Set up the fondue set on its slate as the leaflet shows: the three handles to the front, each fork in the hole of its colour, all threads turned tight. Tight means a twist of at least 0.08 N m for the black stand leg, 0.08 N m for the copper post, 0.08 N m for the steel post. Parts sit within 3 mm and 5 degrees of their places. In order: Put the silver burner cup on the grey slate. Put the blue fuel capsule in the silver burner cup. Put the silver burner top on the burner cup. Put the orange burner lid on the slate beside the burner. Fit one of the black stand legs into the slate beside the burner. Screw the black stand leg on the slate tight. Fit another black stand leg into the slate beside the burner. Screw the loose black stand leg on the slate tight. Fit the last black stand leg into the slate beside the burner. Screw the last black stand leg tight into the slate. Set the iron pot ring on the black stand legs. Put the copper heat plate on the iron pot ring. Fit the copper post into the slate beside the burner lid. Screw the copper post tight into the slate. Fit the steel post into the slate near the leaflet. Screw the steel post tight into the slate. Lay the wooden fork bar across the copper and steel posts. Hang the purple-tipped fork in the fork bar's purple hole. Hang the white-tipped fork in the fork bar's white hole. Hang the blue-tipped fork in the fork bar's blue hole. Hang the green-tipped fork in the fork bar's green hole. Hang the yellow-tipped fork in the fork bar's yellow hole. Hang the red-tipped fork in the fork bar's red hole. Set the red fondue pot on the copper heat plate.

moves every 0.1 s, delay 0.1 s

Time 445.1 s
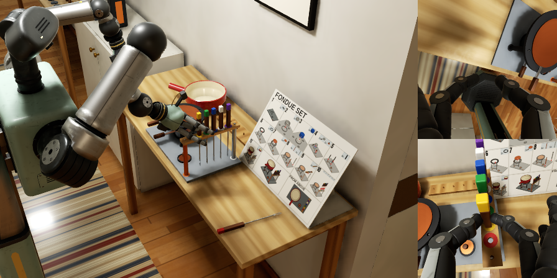C536 R486727587572558538546501411009t500484645i523587641m500511647r477585641e456623532 L421730674533594491567470432021t500520645i523397629m500481647r477398629e325666664

R499503501t500499500m500501500
Rt500498500m500501500
Rt500496500m500503500
Rt500495500i500505497m500505500r500505497
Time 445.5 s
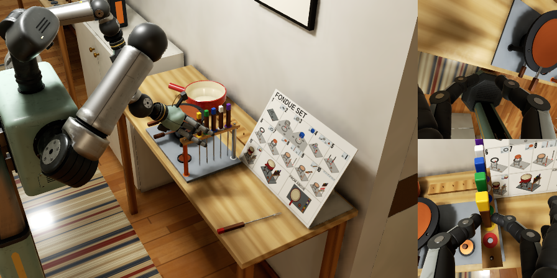C536 R486727587572559538546501411012t500483645i523588640m500513647r477587640e456624532 L421730674533594491567470432021t500520645i523397629m500481647r477398629e325666664

R497499500t500497500i500510493r500510494
R492494497t500499500i500511492r500512492
R487490493i500510493r500509493
R488491488500501500500t500501500i500507495r500506495
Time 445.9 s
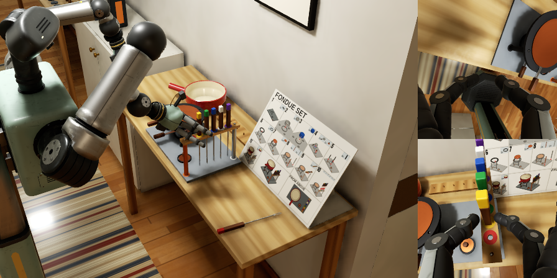C536 R484725586571559538546501411020t500479645i523597634m500517647r477597634e456623532 L421730674533594491567470432021t500520645i523397629m500481647r477398629e325666664

R494496483502503502500r500504496
R506503472511509507500e519494474
R516510462520517513500i500501499e532498464
R519512460526525518500r500501499e539503456
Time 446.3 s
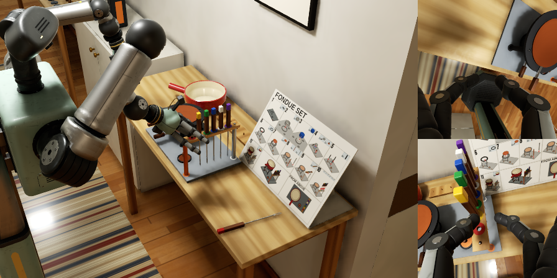C536 R484725576571560538537515408020t500480645i523601631m500518647r477601630e457619527 L421730674533594491567470432021t500520645i523397629m500481647r477398629e325666664

R518512463530530522500r500501500e540505450
R515511466532532523500
R514510467532533522500
R514512467531534522500e541524432
